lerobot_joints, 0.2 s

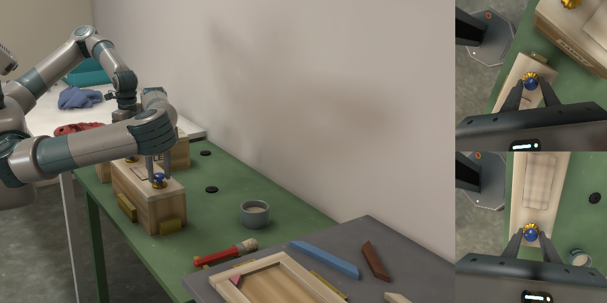R joints 113 43 -100 122 -73 86 -17, 496 -189 173, 0 0 -100, 100 7 0, 44. L joints 120 24 -109 119 112 -73 37, 477 62 173, 0 0 -100, 76 64 0, 44. Torso joints 570. Base. Camera 1 -1757 912, 39 84 -37, 90 -43 -2
{"right_j1.pos": 112.6, "right_j2.pos": 43.0, "right_j3.pos": -100.3, "right_j4.pos": 121.6, "right_j5.pos": -73.5, "right_j6.pos": 86.0, "right_j7.pos": -17.2, "right_grip.pos": 34, "left_j1.pos": 120.4, "left_j2.pos": 24.0, "left_j3.pos": -108.7, "left_j4.pos": 118.7, "left_j5.pos": 112.4, "left_j6.pos": -72.9, "left_j7.pos": 36.9, "left_grip.pos": 34, "t1.pos": 569.5, "forward.pos": 0.0, "left.pos": 0.0, "turn_left.pos": 0.0}

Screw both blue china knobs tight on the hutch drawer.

{"right_j1.pos": 109.7, "right_j2.pos": 43.4, "right_j3.pos": -96.7, "right_j4.pos": 121.5, "right_j5.pos": -74.4, "right_j6.pos": 88.4, "right_j7.pos": -51.7, "right_grip.pos": 34, "left_j1.pos": 124.5, "left_j2.pos": 22.6, "left_j3.pos": -113.8, "left_j4.pos": 118.7, "left_j5.pos": 115.0, "left_j6.pos": -68.4, "left_j7.pos": 69.7, "left_grip.pos": 34, "t1.pos": 569.9, "forward.pos": 0.1, "left.pos": 0.0, "turn_left.pos": 0.0}
